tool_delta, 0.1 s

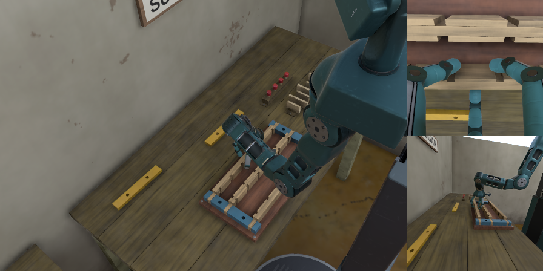R 77 1206 887, -7 100 5, -93 -5 -37, 48, tips 0 -33 153, 28 16 153, -28 16 152. Base. Camera 1260, -6 77 64, 100 7 0

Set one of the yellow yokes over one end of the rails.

R500500499500500500499t500501500i500500500m499501500 B500500500
